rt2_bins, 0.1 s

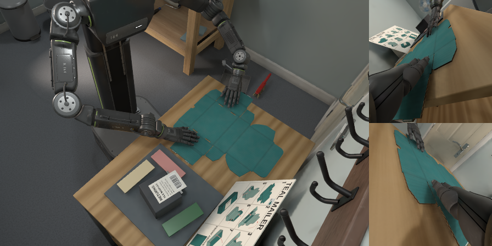R 526 -29 792, 11 16 -98, 53 83 19, 26, tips 46 87 62, 23 121 80, 4 131 83, -15 123 80, -34 103 72. L 477 328 791, 12 -15 -98, -58 79 -19, 27, tips 47 -87 62, 24 -121 78, 3 -132 81, -14 -122 79, -33 -101 74. Base. Camera 996 -455 1868, -40 39 -83, 62 78 7

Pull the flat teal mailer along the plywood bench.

0 119 123 128 128 128 128 220 128 128 128 128 128 128 128 127 128 128 128 128 128 128 128 118 123 127 128 128 128 217 128 128 128 128 129 129 128 128 128 128 127 129 128 128 128 128 128 128
